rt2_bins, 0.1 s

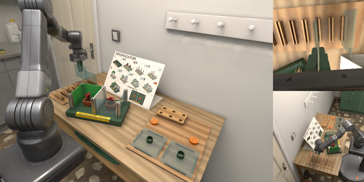R 524 356 161, 0 0 -100, 100 2 0, 3. Base. Camera -89 -568 600, 71 50 -50, 60 -80 4

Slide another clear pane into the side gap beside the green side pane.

0 128 123 136 128 128 130 254 128 128 128
